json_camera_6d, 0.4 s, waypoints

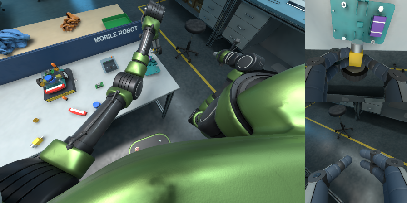R 419 -280 623, 36 -42 83, 90 39 -18, 14, tips 0 -16 146, 12 15 147, -12 14 147. L 14 -353 685, 13 43 89, -35 -82 45, 18, tips 0 17 144, 12 -18 147, -12 -18 146. Base. Camera 1474, 0 -43 -90
{"right": {"position": [0.419, -0.280, 0.623], "rotation": [0.251, -0.816, -0.520, 0.900, 0.395, -0.184], "gripper": 0.014, "thumb": [0.000, -0.016, 0.146], "index": [0.012, 0.015, 0.147], "middle": [-0.012, 0.014, 0.147]}, "left": {"position": [0.014, -0.353, 0.685], "rotation": [-0.927, 0.373, -0.046, -0.353, -0.820, 0.450], "gripper": 0.018, "thumb": [0.000, 0.017, 0.144], "index": [0.012, -0.018, 0.147], "middle": [-0.012, -0.018, 0.146]}, "base": [0.000, 0.000, 0.000]}

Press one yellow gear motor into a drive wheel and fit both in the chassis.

{"right": {"position": [0.419, -0.280, 0.623], "rotation": [0.252, -0.816, -0.520, 0.900, 0.395, -0.184], "gripper": 0.014, "thumb": [0.000, -0.016, 0.146], "index": [0.012, 0.015, 0.147], "middle": [-0.012, 0.014, 0.147]}, "left": {"position": [0.017, -0.325, 0.745], "rotation": [-0.927, 0.373, -0.045, -0.352, -0.821, 0.449], "gripper": 0.002, "thumb": [0.000, -0.002, 0.137], "index": [0.012, -0.001, 0.141], "middle": [-0.012, -0.002, 0.140]}, "base": [0.000, 0.001, 0.000]}
